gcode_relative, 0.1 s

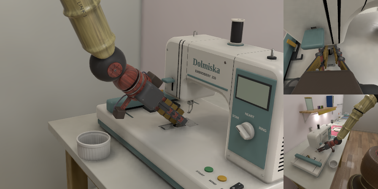R 589 414 96, 67 38 -63, 41 -91 -11, 18. Camera 399 -497 472, 9 94 -32, 100 -9 2

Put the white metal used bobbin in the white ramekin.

G91 G1 X0.4 Y-0.5 Z-2.0
